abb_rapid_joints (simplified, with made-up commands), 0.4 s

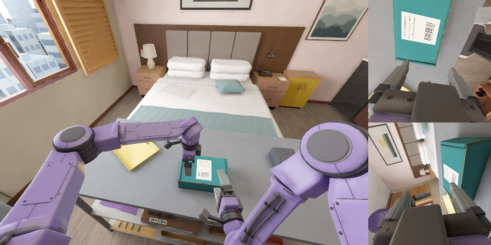R joints 119 -1 28 139 -34 120 29, 430 -73 1012, 95 22 -21, -21 -2 -98, 94. L joints 92 28 83 95 60 101 129, 500 58 1008, 1 0 -100, -100 -5 -1, 94. Torso joints 825. Base. Camera 134 15 1551, 76 14 -64, 18 -98 0
T_ROB_R: MoveAbsJ [118.7,-0.9,27.7,139.2,-34.4,120.1,28.8], v10, fine, tool0;
T_ROB_R: g_MoveTo 94.0;
T_ROB_L: MoveAbsJ [92.4,27.5,83.5,94.7,60.1,101.3,128.6], v10, fine, tool0;
T_ROB_L: g_MoveTo 94.0;
Set_torso [824.7];
Set_base [0.0,0.0,0.0];

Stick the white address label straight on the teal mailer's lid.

T_ROB_R: MoveAbsJ [119.6,-0.3,27.7,140.1,-34.5,119.9,28.9], v20, fine, tool0;
T_ROB_L: MoveAbsJ [95.0,32.1,83.6,98.2,61.3,103.5,126.3], v100, fine, tool0;
Set_base [-0.1,0.0,0.0];
